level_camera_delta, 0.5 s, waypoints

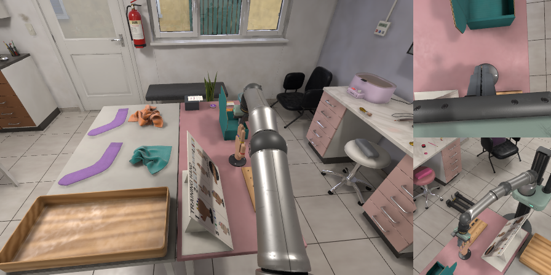R 175 563 840, -7 92 38, 99 3 9, 0. Camera 793, 0 62 79, 100 0 0

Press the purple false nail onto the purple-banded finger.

R500498500500500500515
